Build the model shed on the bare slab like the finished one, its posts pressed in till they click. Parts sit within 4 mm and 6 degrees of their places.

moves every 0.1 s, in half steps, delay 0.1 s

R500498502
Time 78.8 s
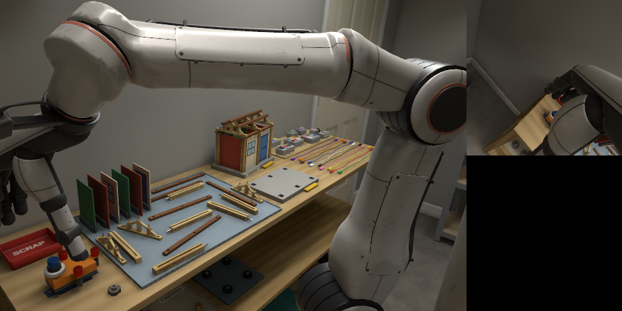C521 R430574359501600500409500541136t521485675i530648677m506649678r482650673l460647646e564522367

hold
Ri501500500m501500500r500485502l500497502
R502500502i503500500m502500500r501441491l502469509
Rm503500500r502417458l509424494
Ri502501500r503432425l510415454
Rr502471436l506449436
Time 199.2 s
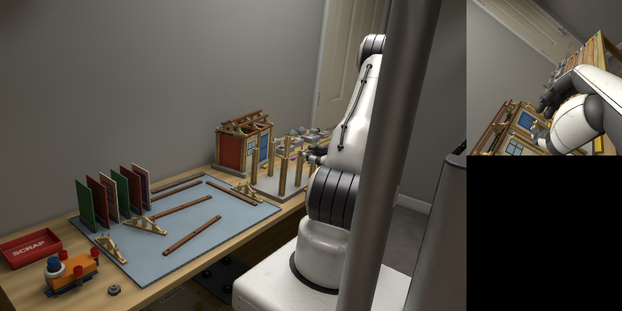C521 R575610553423504563563496577028t521542676i534591678m509591678r486557594l469556584e588515461

R499462484504472461500
R492462485504466453500
R488462486506462446500
R484466486506462446500
R480468487504462447500
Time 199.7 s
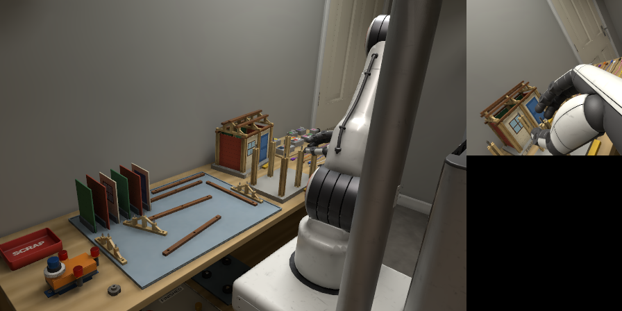C521 R573602548416539538529473592028t521542676i534591678m509591678r486557594l470555585e584505447

R478470487503462445500
R474472488505460444500
R470474489506460446500
R468476487506460446500
R465478485506460446500
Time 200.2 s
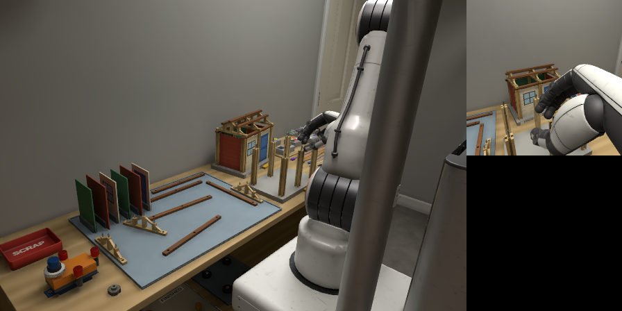C521 R566597543441580510473469591028t521542676i534591678m509591678r486557594l470555585e573499437

R463480486506462446500
R461482484504462447500
R459484482504462447500
R459490482504464451500
R461494482505470459500
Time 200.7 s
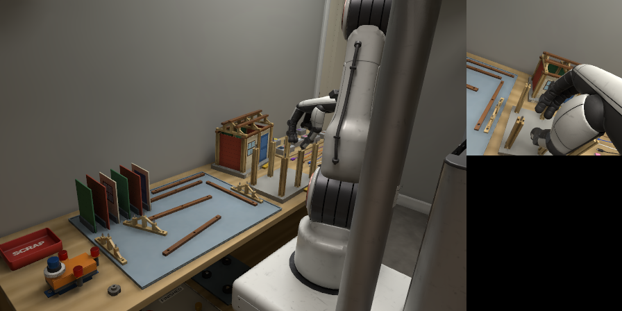C521 R559595539481598500436488576028t521542676i534591678m509591678r486557594l470555585e563495428

R463500482503476467500
R469510485502482477500
R480520489500490488500
R491522493500498498500
R497514496
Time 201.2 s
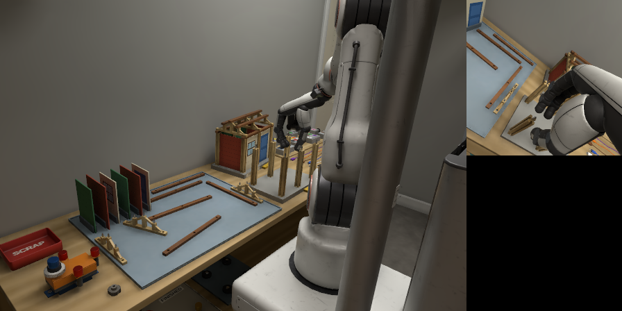C521 R553599536501600500425501566028t521542676i534591678m509591678r486557594l470555585e560494425

R500506498
hold
hold
hold
R498506498
R497516496
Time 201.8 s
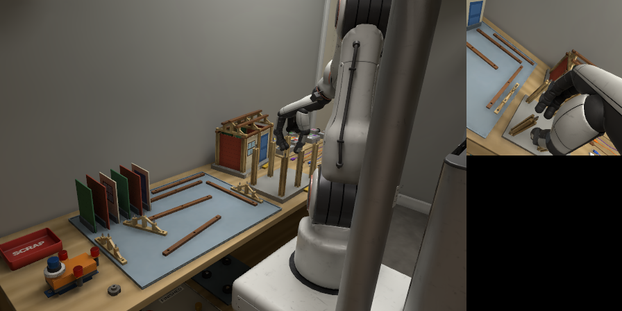C521 R553600536500600500425500566028t521542676i534591678m509591678r486557594l470555585e560494425

R497526496
R500528498
R500530500
R500530498
R500522498
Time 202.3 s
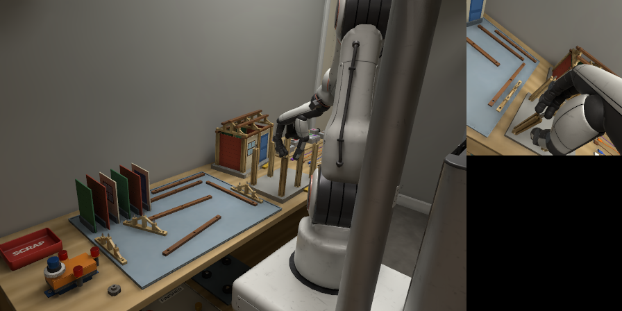C521 R552606536499600500425499566027t521542676i533590677m509590678r486557594l470555585e560494428

R501526496i500502501
R502526498i500503502m500502501
R503526495
Ri501505502m500504501
Ri501506502m500504501
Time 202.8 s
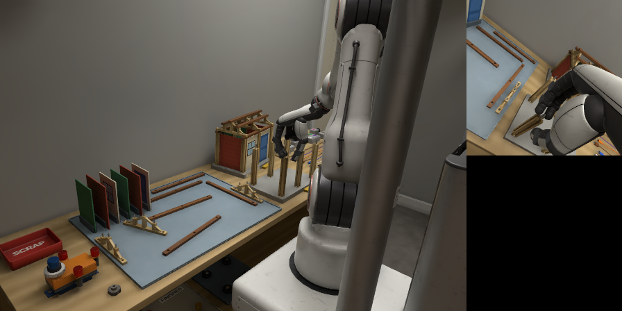C521 R552607536498600502425497567026t521542676i533588677m509589677r486557594l470555585e561495428

Ri501506502
Ri501506502
Ri501507502m499503501
Rm499503502
R502522498i501508503
R502512498m500503502
R502498498
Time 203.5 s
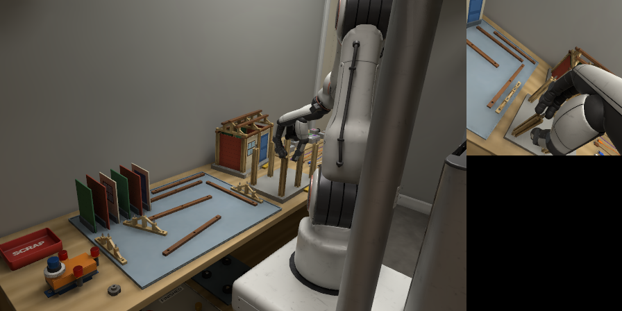C521 R552606535498600501425498566029t521542676i533590678m508593678r486557594l470555585e561495428

R502478498i502508502
R503456504
R518444521i500497499m500498499
R535448541i499494498
R552468558
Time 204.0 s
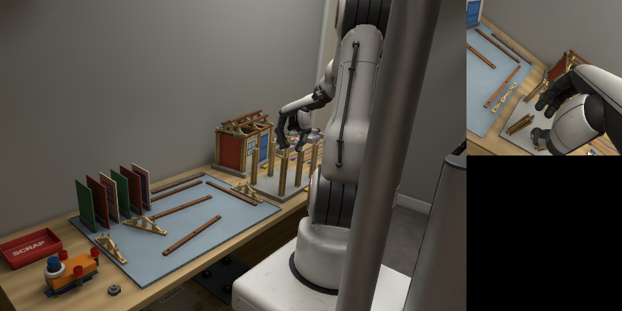C521 R556596540500600500425500566030t521542676i534594679m508592678r486557594l470555585e561495428

R562488569
R560512567
R552528560
R532544535
R514550514
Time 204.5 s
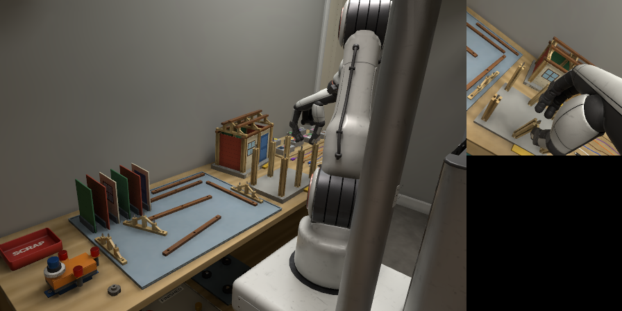C521 R571600555499600499425500566029t521542676i534592678m508592678r486557594l470555585e568501445

R502546502
R500538498
R500526498
R501524496m501500500
R501528496
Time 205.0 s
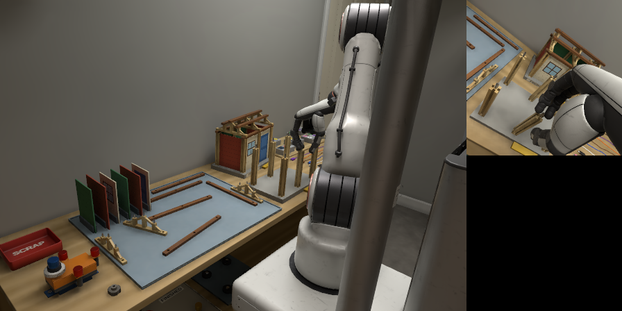C521 R571607556498600501425498566027t521542676i534590677m509590677r486557594l470555585e569502448

hold
Ri500503502
Rm500502501
R503528495i500504502
R503528495i500505502m500502501
Rm500503501
R503526495i500505502
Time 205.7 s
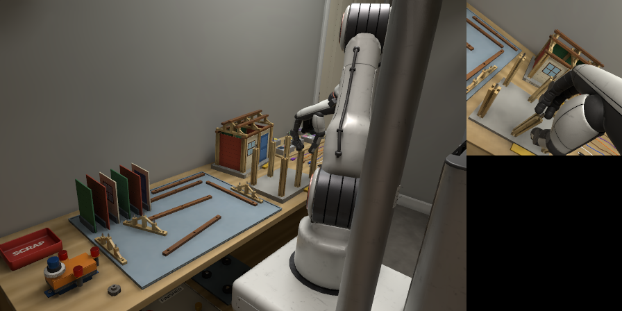C521 R571607556497600502425497566027t521542676i533589677m509590677r486557594l470555585e569502448

R503522495i500506502
R501512496
R502500498i500506502m500502501
R502478498
R502456502m500499500
R515442520i500498499
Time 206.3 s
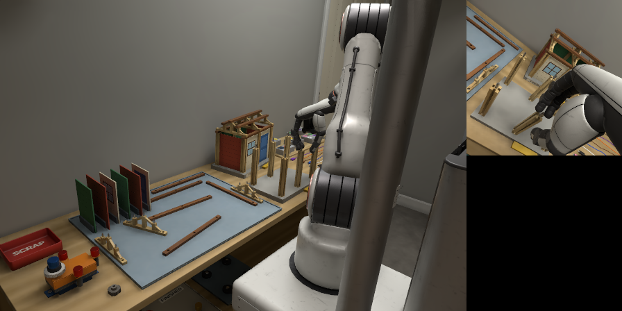C521 R571604556499600500425499566031t521542676i533595679m509593679r486557594l470555585e569501446

R533448539i500496498
R550468559
R560488569
R557514566
R550530559
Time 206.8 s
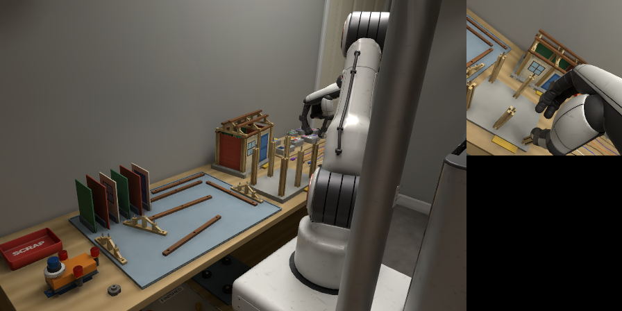C521 R583595570500600499425500566029t521542676i533591678m509592678r486557594l470555585e576510459

R530542536
R512548514
R502546502
R500538498
R499524496
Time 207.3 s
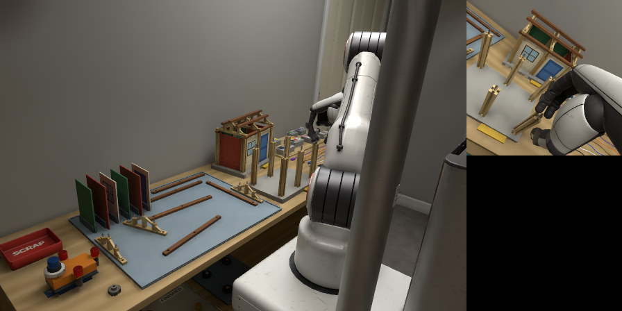C521 R589607577499600499425500566028t521542676i533591677m509591678r486557594l470555585e579516466

R501524496i500501501
R500526498
R501528496i501503502
Rm500503501
Ri501505502m500504501
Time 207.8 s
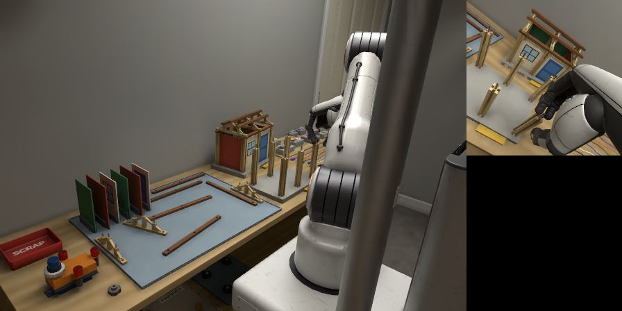C521 R589607577498600502425498566026t521542676i533588677m509589677r486557594l470555585e580516466

R501528496i501506502
Ri501506503m500504501
Ri501506503
R501526496i501507503
R501522496m500502501
R499512496i501508502
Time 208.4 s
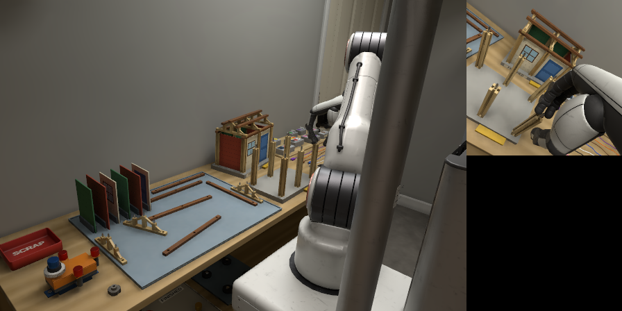C521 R589607577498600502425497566028t521542676i533589678m509593678r486557594l470555585e580516466

R499496496i501508502m500501501
R498472498i501508502
R492448503m500499500
R473438521i499497499m500498499
R448448539i499495498m500498499
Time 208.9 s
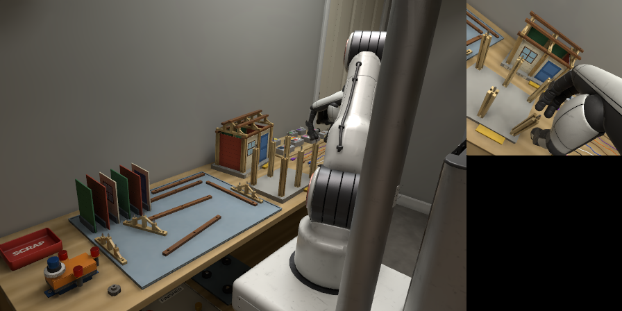C521 R587598579499600500425499566031t521542676i534596680m509593678r486557594l470555585e578515465

R428470556i499495498
R417488566i500498499
R419512566
R430528556
R455544536
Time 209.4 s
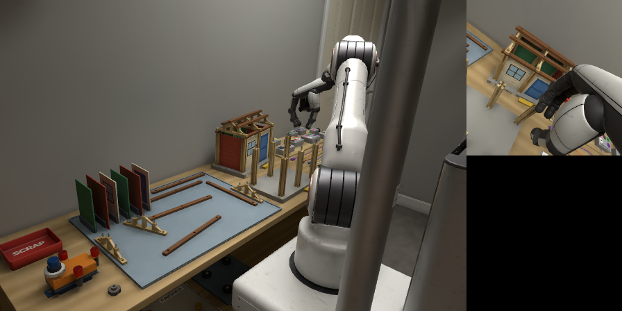C521 R569596594500600499425501566029t521542676i534591678m509592678r486557594l470555585e572525477

R477552518
R494550503
R502540498
R501528496
R501524496
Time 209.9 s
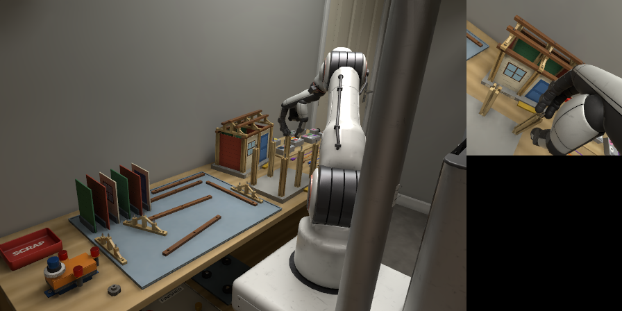C521 R564607598499600500425499566027t521542676i533590677m509591677r486557594l470555585e571528480

R503526495
R503528495
Ri500503502m500502501
hold
Ri501504502
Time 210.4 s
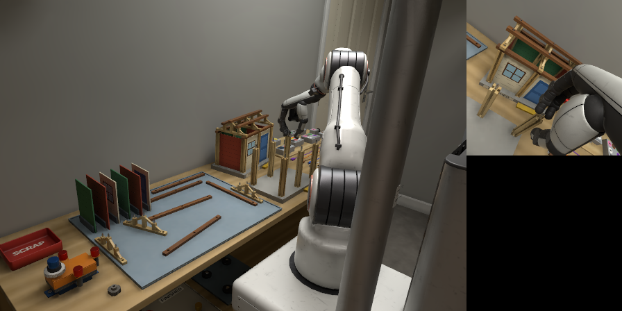C521 R564607598498600502425497566026t521542676i533589677m509590677r486557594l470555585e571528480

Ri501505502m500503501
Rm500503501
R503526495i501506503m500503502
R503522495
R501514496i501506502
R501500496
R500480498i501506501
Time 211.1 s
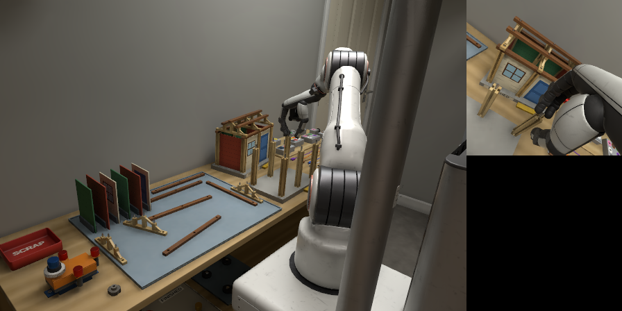C521 R565606598499600500425499566030t521542676i534594679m509593679r486557594l470555585e572528479

R497456494i500502500
R482440475i499497499m500499499
R464444453m500498499
R449464435i500497499
R442488428
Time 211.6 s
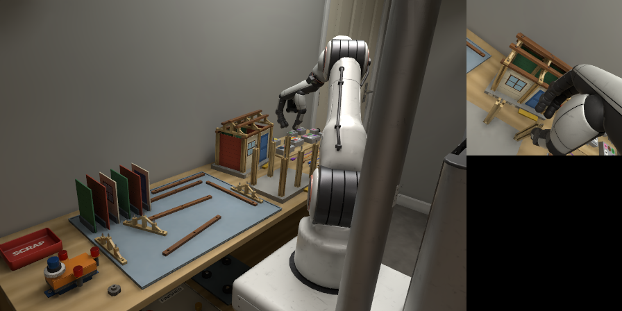C521 R556595588500600500425500567028t521542676i534591678m509592678r486557594l470555585e567517470

R442510430
R449528437
R469542458
R487548480
R497544494
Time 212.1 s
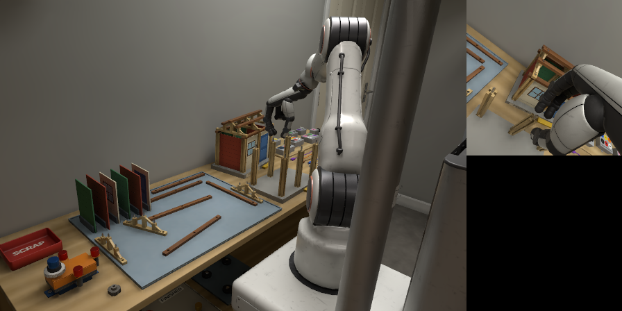C521 R547605577500600500425500566028t521542676i534591678m509592678r486557594l470555585e563509461

R500536498
R500526498
R501528496
R501528496i500502501
R503528495i500503501
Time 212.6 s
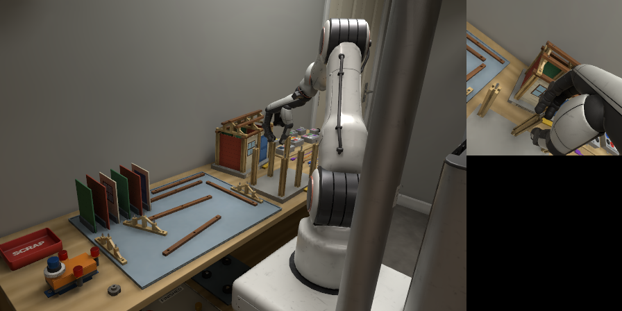C521 R546607578498600501425498566026t521542676i534589677m509589677r486557594l470555585e563510462

R503528495i500504502m500503501
hold
Ri500505502
Rm501504501
Ri500506502
R503526495i501506502
R504522497i501507502
R502512498
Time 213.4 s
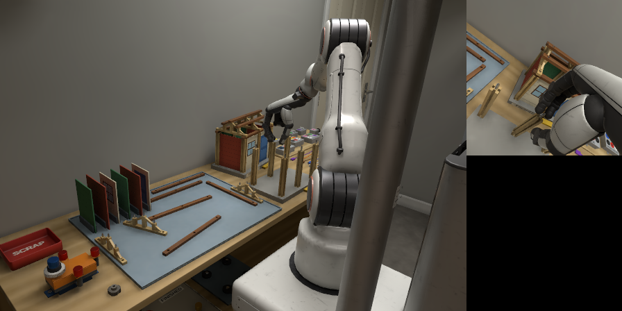C521 R546607578498600502425497566028t521542676i533590677m509592678r486557594l470555585e563510462

R502500498i501507502m500502501
R502478498
R497456494
R480442477i500498500m499498500
R462444455i499496499
